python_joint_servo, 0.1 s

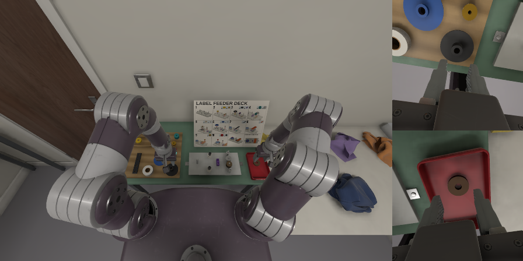R joints 30 30 43 93 0 13 -31, 357 -360 918, 1 0 -100, 1 -100 0, 48. L joints -11 4 59 105 0 12 11, 316 139 965, 0 0 -100, 0 -100 0, 32. Torso joints 824. Base. Head 0 55. Camera 15 -2 1689, 57 0 -82, 0 -100 0
right.servo_j([0.523, 0.525, 0.759, 1.618, 0.003, 0.230, -0.538])
right.gripper.move(0.048)
left.servo_j([-0.189, 0.072, 1.034, 1.828, 0.000, 0.202, 0.188])
left.gripper.move(0.032)
torso.move(0.824)
base.move(0.000, 0.000, 0.000)
head.move(0.000, 0.961)

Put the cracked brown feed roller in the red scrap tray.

right.servo_j([0.479, 0.409, 0.745, 1.707, 0.001, 0.277, -0.493])
right.gripper.move(0.049)
left.servo_j([-0.188, 0.072, 1.034, 1.828, 0.001, 0.202, 0.187])
head.move(0.002, 0.960)
